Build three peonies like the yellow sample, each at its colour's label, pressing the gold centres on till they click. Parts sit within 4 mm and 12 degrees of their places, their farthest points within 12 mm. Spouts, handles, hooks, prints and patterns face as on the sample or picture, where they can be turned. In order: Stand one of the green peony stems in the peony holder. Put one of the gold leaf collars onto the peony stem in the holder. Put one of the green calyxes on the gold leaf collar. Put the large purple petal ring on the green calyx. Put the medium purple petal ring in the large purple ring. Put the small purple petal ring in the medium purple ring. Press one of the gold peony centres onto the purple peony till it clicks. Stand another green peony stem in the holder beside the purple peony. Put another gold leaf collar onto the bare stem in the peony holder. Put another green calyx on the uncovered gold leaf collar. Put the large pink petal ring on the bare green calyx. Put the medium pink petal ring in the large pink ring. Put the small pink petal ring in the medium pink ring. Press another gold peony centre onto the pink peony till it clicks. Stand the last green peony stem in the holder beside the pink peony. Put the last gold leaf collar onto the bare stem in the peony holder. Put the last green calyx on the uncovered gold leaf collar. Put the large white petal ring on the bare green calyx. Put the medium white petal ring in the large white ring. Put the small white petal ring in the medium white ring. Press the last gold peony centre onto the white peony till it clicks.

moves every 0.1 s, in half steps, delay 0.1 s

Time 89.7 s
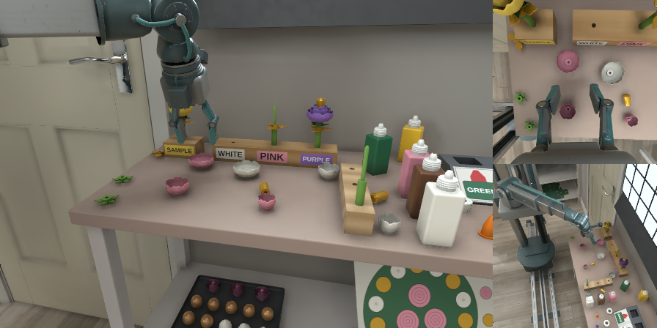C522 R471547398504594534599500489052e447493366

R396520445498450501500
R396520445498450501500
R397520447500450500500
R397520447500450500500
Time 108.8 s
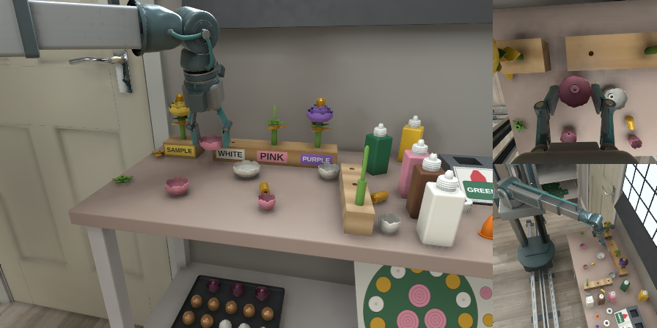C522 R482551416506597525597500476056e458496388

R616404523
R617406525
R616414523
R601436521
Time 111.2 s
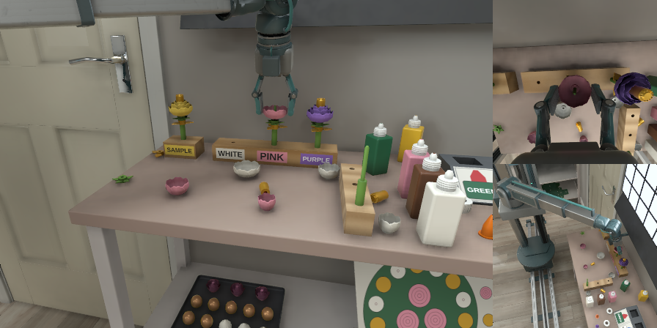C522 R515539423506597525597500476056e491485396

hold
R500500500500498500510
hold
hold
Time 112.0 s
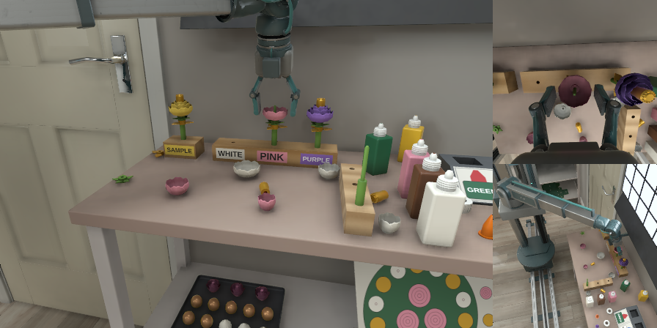C522 R515539423506597525597500476066e490485396

R481460451
R466450428502500499500
R439464415
R415486412504500499500
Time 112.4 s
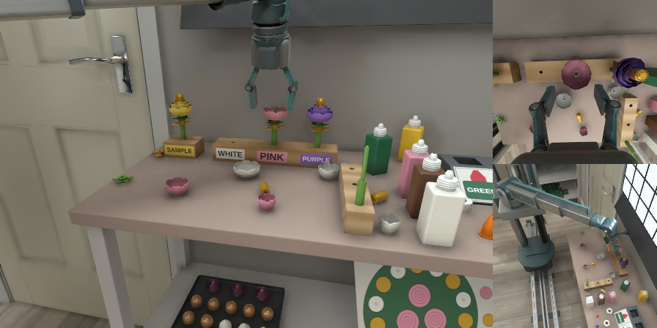C522 R511532414506596526597500476066e485480387

R398508417504502499500
R389520422506502498487
R386528425506500498500
R384532426506500498500
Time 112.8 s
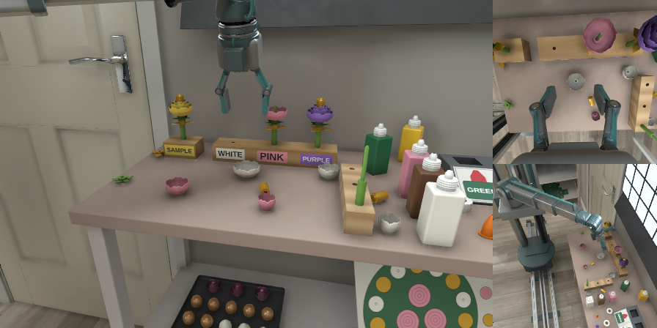C522 R494534401508596528597500476058e468482373

R386534427506500500500
R387538429506500500500
R392546432506500500500
R402552440504500499500
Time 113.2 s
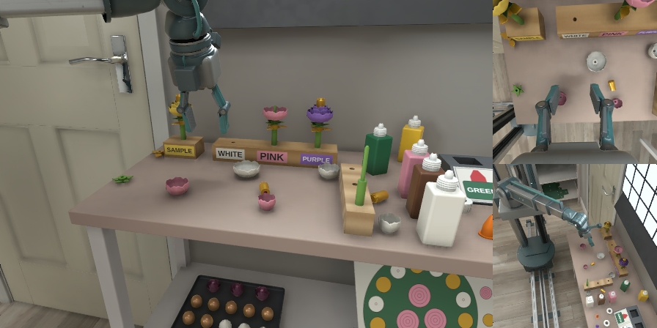C522 R477540390508595532597500476053e450488361

R425554454
R452550470502500499500
R476538484
R489524494
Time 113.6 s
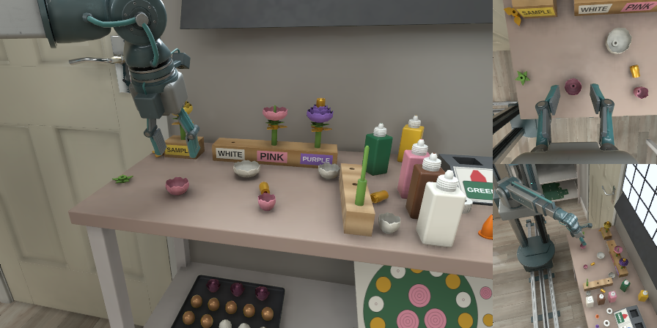C522 R467548384509594533597500476053e439494354

hold
R499506498
R500502500
hold
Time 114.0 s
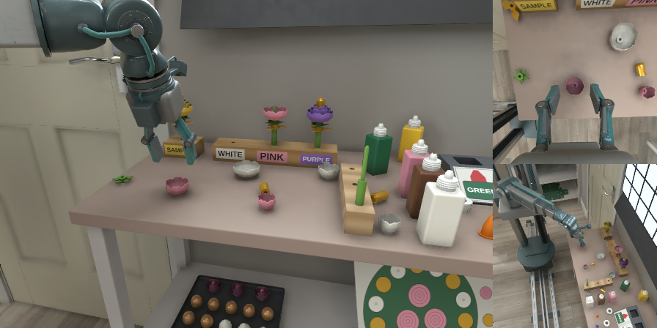C522 R466550384509594533597500476053e439496354

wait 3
R500518500
R500538500
R500556500
R500562500
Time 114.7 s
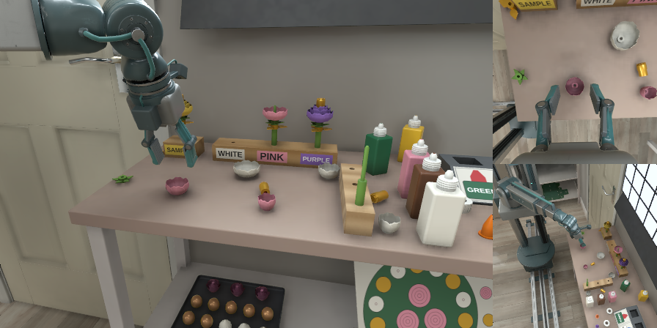C522 R466553384509594533597500476053e439499354

R500550500
R500534500
hold
hold
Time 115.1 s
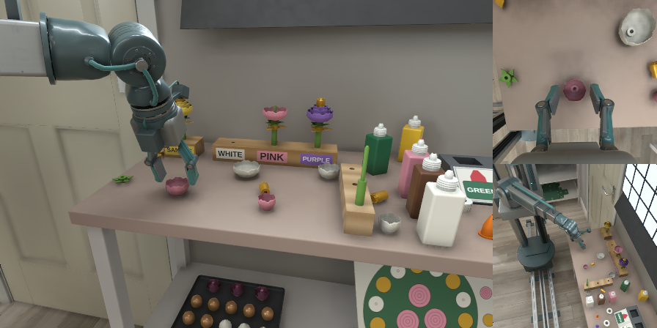C522 R466560384509594533597500476053e439505354

hold
hold
R500500500500500500481
hold
hold
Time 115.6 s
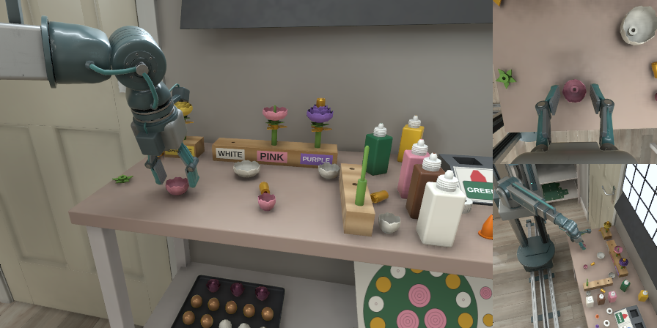C522 R466561384509594533597500476051e439505354

hold
hold
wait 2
R500500500500500500490
hold
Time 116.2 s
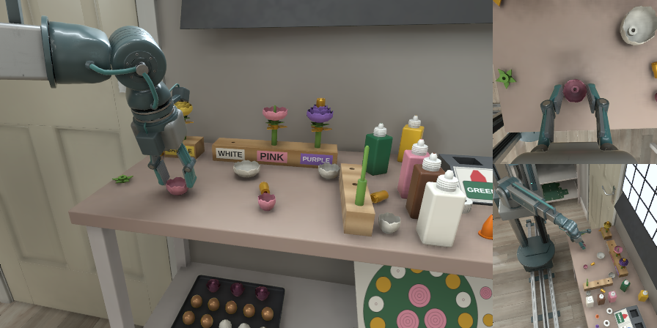C522 R466561384509594533597500476042e439505354

hold
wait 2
R504484502
R511466506
R536444519501496502500
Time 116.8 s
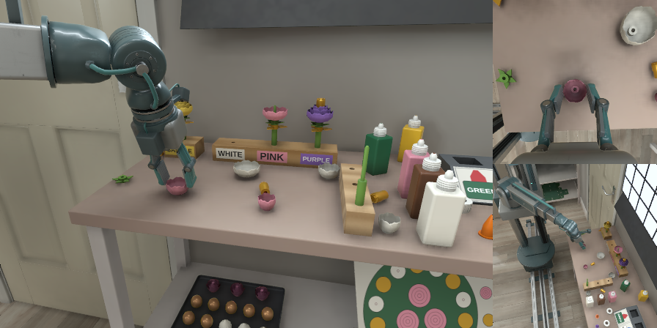C522 R467560384509594533597500476042e440504354

R562428534501494502500
R586422550500490500500
R601422558500490500500
R608424562500488500500
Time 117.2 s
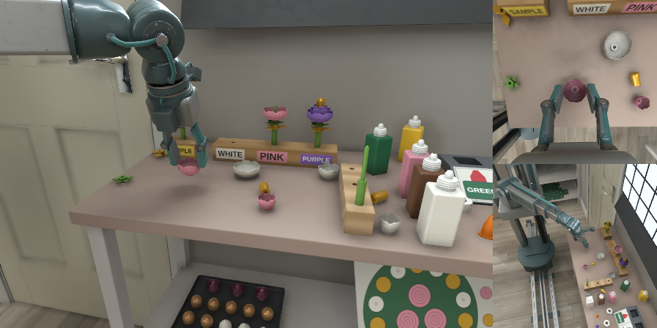C522 R476549389507594533598500479042e452494360

R609426564500488500500
R609428564500488500500
R611428565500488500500
R610430568502488499500
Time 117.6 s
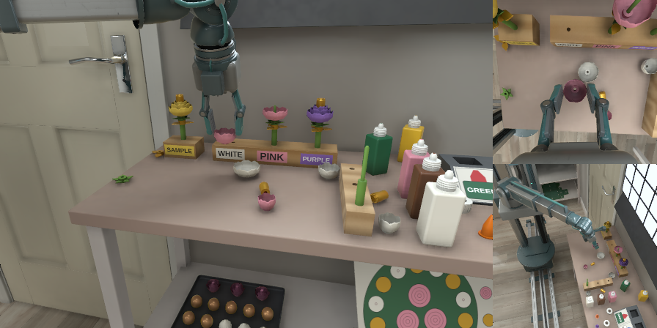C522 R493538399505594533599500485042e470484370

R606436575502488499500
R596446586502490499500
R580458594500492500500
R558474590
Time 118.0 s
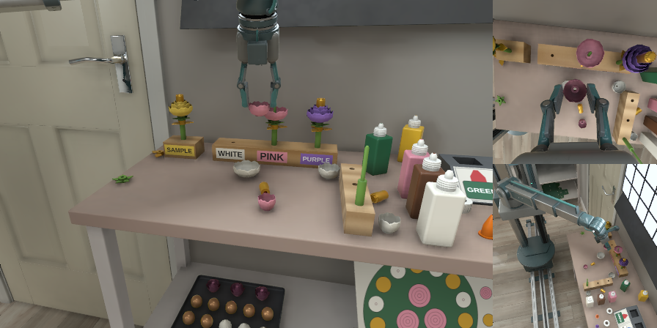C522 R509528411503594534600500492042e487476382

R536488577
R518498554
R506500532
R503502516
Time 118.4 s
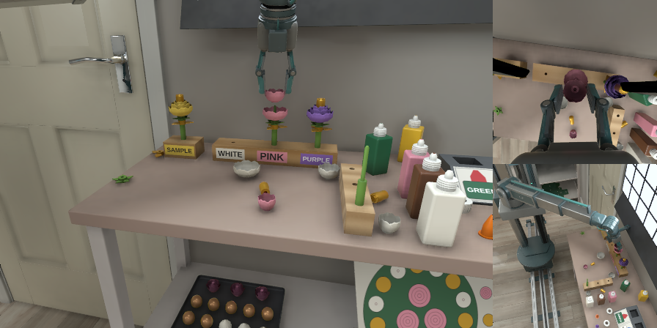C522 R515526422502594534600500493042e492475392

hold
hold
R500500500
hold
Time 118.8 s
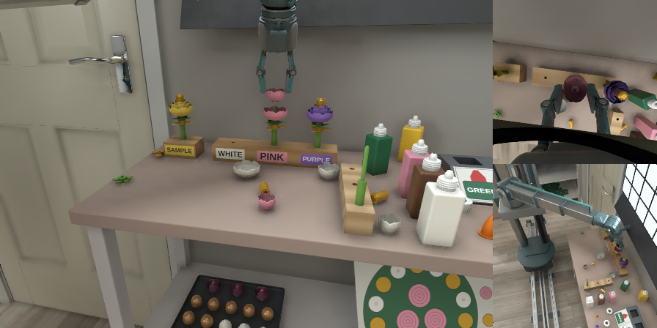C522 R515526424502594534600500493042e492475392

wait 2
R500506500500498500500
R500514500
R500526500
R500536500
R500540500
